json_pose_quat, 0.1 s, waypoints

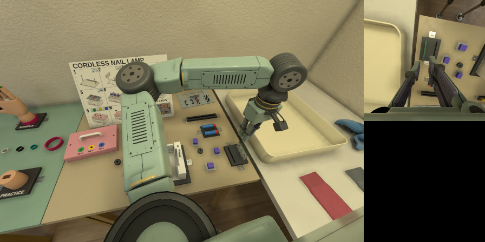R 446 -350 129, 0 1 -100, -2 100 1, 20. Base. Camera 230 -25 547, 63 -21 -75, -31 -95 0
{"arm": {"position": [0.446, -0.350, 0.129], "rotation": [0.000, -0.009, 1.000, 0.004], "gripper": 0.020}, "base": [0.000, 0.000, 0.000]}

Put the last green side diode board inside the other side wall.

{"arm": {"position": [0.446, -0.352, 0.084], "rotation": [-0.002, 0.069, 0.998, -0.001]}, "base": [0.000, 0.001, 0.000]}
